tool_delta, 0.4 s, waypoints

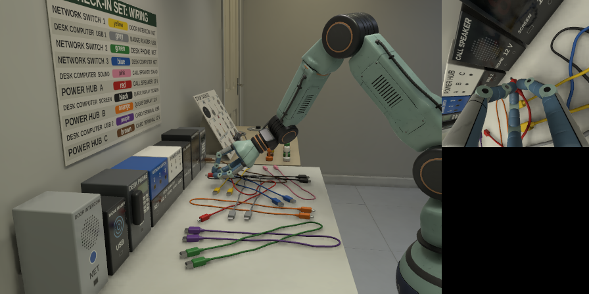R -19 329 1090, -84 55 -1, 55 84 0, 4, tips 0 -6 144, 12 4 146, -12 4 146. Base. Camera 381, 0 22 98, 100 1 0

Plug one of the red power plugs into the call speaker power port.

R531494535501519512496t500505497i481494489m520494489 B500500500
